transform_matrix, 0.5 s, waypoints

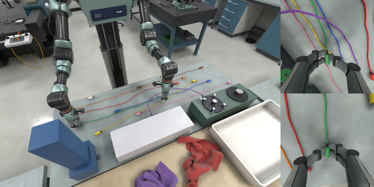R 533 -397 867, 0 0 -100, 99 -17 0, 6, tips 0 -12 145, 12 11 146, -12 11 146. L 592 175 898, 1 -1 -100, -85 52 -1, 5, tips 0 11 145, 12 -11 147, -12 -11 146. Base. Camera 1034 -165 1571, -61 23 -76, 39 92 -3
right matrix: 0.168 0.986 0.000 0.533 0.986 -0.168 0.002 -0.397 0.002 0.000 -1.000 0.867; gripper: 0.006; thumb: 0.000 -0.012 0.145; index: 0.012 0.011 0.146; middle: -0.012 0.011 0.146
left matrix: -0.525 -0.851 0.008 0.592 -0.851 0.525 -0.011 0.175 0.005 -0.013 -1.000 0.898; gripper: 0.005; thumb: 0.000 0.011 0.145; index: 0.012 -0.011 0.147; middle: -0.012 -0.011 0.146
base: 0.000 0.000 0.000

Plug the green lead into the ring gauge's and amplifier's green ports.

right matrix: -0.084 0.996 0.010 0.537 0.996 0.084 -0.003 -0.367 -0.004 0.010 -1.000 0.930; gripper: 0.000; thumb: 0.000 0.008 0.135; index: 0.012 -0.005 0.139; middle: -0.012 -0.004 0.139
left matrix: -0.647 -0.762 0.016 0.581 -0.762 0.647 -0.017 0.173 0.003 -0.023 -1.000 0.914; gripper: 0.000; thumb: 0.000 -0.017 0.128; index: 0.012 0.012 0.135; middle: -0.012 0.012 0.135
